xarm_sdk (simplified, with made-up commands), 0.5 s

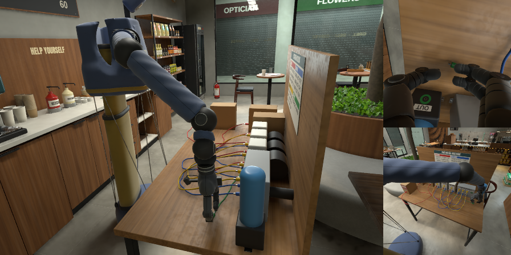R 559 -1036 44, 7 -2 -100, 15 99 -1, 25, tips 0 -25 158, 15 23 160, -15 23 160. Base. Camera 543 -1743 637, -5 94 -34, 100 4 -5
arm.set_servo_cartesian([559.1, -1035.7, 44.4, -179.6, 3.9, 171.5])
arm.set_gripper_position(139)
arm.move_thumb(0.0, -24.6, 158.3)
arm.move_index(15.2, 23.0, 159.8)
arm.move_middle(-15.2, 22.6, 160.1)
base.move(0.0, 0.0, 0.0)

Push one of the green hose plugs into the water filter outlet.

arm.set_servo_cartesian([561.5, -1030.6, 51.4, -179.6, 3.8, 154.5])
arm.set_gripper_position(82)
arm.move_thumb(0.0, -20.3, 157.7)
arm.move_index(15.2, 18.8, 159.2)
arm.move_middle(-15.2, 18.2, 159.5)
